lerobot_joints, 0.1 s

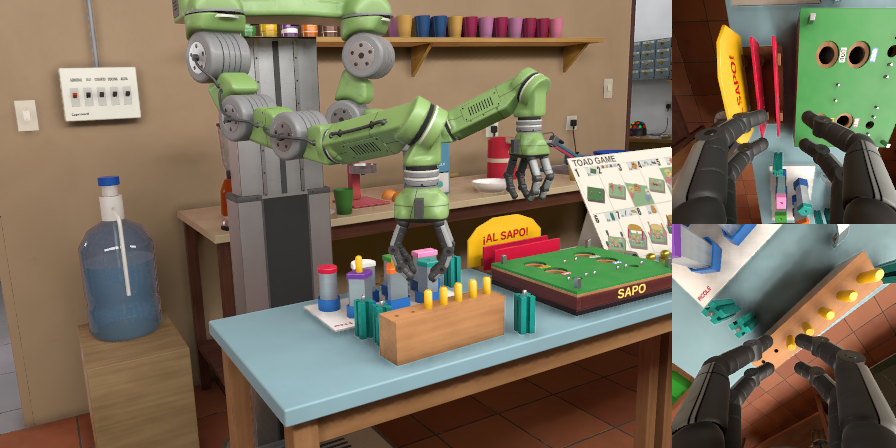R joints -18 36 29 35 136 126 104, 625 -19 944, -1 -1 -100, 64 77 -1, 24, tips 18 -19 147, 18 20 147, -18 20 147, -18 -20 147. L joints 41 -22 87 50 117 152 -107, 385 458 1000, 0 0 -100, 100 -5 0, 37, tips 18 27 147, 18 -26 147, -18 -26 146, -18 27 147. Torso joints 767. Base. Camera 1460 -588 1236, -88 43 -20, 45 89 -5
{"right_j1.pos": -18.2, "right_j2.pos": 36.1, "right_j3.pos": 29.1, "right_j4.pos": 34.9, "right_j5.pos": 135.7, "right_j6.pos": 125.5, "right_j7.pos": 103.8, "right_grip.pos": 19, "right_thumb_x.pos": 18.2, "right_thumb_y.pos": -19.5, "right_thumb_z.pos": 146.9, "right_index_x.pos": 18.4, "right_index_y.pos": 20.3, "right_index_z.pos": 146.8, "right_middle_x.pos": -18.4, "right_middle_y.pos": 19.8, "right_middle_z.pos": 146.6, "right_ring_x.pos": -18.4, "right_ring_y.pos": -19.8, "right_ring_z.pos": 146.5, "left_j1.pos": 40.8, "left_j2.pos": -21.9, "left_j3.pos": 87.0, "left_j4.pos": 49.5, "left_j5.pos": 116.6, "left_j6.pos": 152.2, "left_j7.pos": -107.3, "left_grip.pos": 29, "left_thumb_x.pos": 18.4, "left_thumb_y.pos": 26.9, "left_thumb_z.pos": 146.6, "left_index_x.pos": 18.4, "left_index_y.pos": -26.3, "left_index_z.pos": 146.5, "left_middle_x.pos": -18.4, "left_middle_y.pos": -26.2, "left_middle_z.pos": 146.5, "left_ring_x.pos": -18.4, "left_ring_y.pos": 26.5, "left_ring_z.pos": 146.6, "t1.pos": 766.6, "forward.pos": 0.0, "left.pos": 0.0, "turn_left.pos": 0.0}

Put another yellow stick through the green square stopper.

{"right_j1.pos": -17.1, "right_j2.pos": 43.2, "right_j3.pos": 21.5, "right_j4.pos": 31.8, "right_j5.pos": 139.8, "right_j6.pos": 118.5, "right_j7.pos": 106.4, "right_grip.pos": 19, "right_thumb_x.pos": 18.2, "right_thumb_y.pos": -19.4, "right_thumb_z.pos": 146.9, "right_index_x.pos": 18.4, "right_index_y.pos": 19.8, "right_index_z.pos": 146.4, "right_middle_x.pos": -18.4, "right_middle_y.pos": 19.2, "right_middle_z.pos": 146.8, "right_ring_x.pos": -18.4, "right_ring_y.pos": -19.6, "right_ring_z.pos": 146.7, "left_j1.pos": 40.9, "left_j2.pos": -22.0, "left_j3.pos": 87.1, "left_j4.pos": 49.5, "left_j5.pos": 116.6, "left_j6.pos": 152.3, "left_j7.pos": -107.4, "left_grip.pos": 29, "left_thumb_x.pos": 18.4, "left_thumb_y.pos": 27.0, "left_thumb_z.pos": 146.6, "left_index_x.pos": 18.4, "left_index_y.pos": -25.9, "left_index_z.pos": 146.6, "left_middle_x.pos": -18.4, "left_middle_y.pos": -26.1, "left_middle_z.pos": 146.5, "left_ring_x.pos": -18.4, "left_ring_y.pos": 26.4, "left_ring_z.pos": 146.7, "t1.pos": 766.6, "forward.pos": -0.1, "left.pos": -0.1, "turn_left.pos": 0.0}
